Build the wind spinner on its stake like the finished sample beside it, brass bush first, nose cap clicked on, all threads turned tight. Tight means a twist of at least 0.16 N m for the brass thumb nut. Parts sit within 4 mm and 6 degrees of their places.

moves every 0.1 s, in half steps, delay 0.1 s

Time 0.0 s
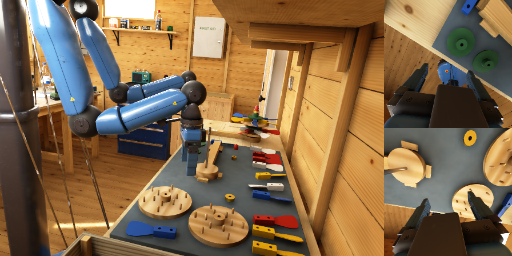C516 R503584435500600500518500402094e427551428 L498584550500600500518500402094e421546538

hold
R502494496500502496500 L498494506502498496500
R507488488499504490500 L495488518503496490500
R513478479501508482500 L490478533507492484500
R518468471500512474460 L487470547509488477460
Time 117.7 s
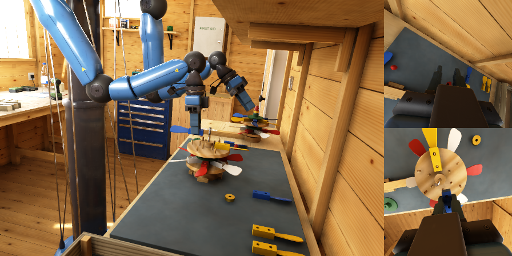C516 R508564463510600498477500403019e427531462 L562545495562573473500465406030e462543538

R502514508
hold
hold
hold
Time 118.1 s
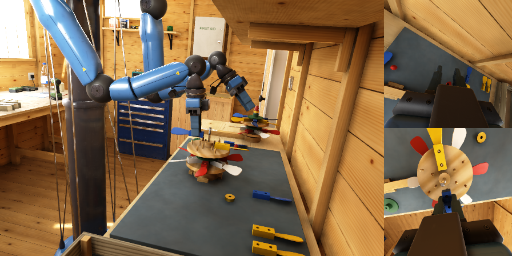C516 R508566464510600498477500403019e426531464 L562545495562573473500466406030e462543538

R499514502
R499526502499500502500
R497528501
R498524499
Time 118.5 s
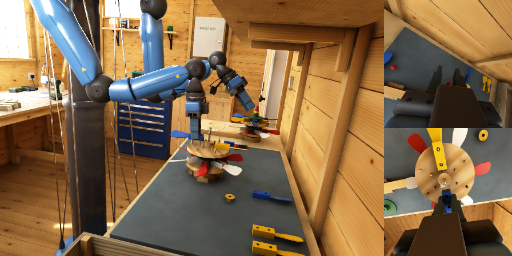C516 R508570465509600498477500403019e426532464 L562545495562573473500465406030e462543538

R500520500
R500516500500500500511
hold
R500502500
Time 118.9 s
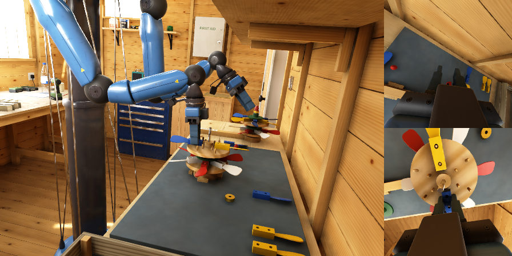C516 R508574464509600498477500403019e425532464 L562545495562573473500465406030e462543538

hold
hold
hold
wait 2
R500482500 L497510515503502502500
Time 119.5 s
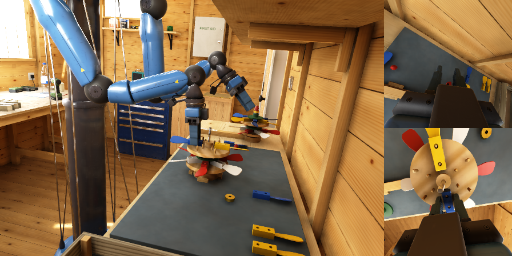C516 R508574464509600498477500403030e425532464 L562545495562573473500465406030e462543538

R497464498500502500500 L495524530506504506500
R486458481499510497500 L493536548511508509500
R473462461498518492500 L491546561513510513496
R461472442498524489500 L488554573516510515500
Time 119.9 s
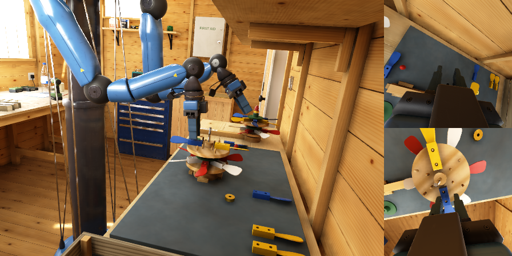C516 R506567462511599497472500404030e425532463 L561552503557578475497471404030e460543539

R453482432497530486500 L487558580518512516500
R450486427497532486500 L487560580518512516500
R450486427497532486500 L488560581518512516500
R452486426495532485500 L487560582517512518500
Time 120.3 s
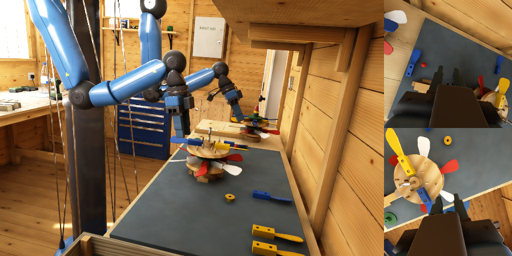C516 R496563446520598492451502413030e413537460 L558565520545587481491483402026e458543540

R452486426495532485500 L489560583517512518500
R452486426495532485500 L490560582518512516500
R450486427497532486500 L488560578518512516500
R450486427497532486500 L488560566516510515500
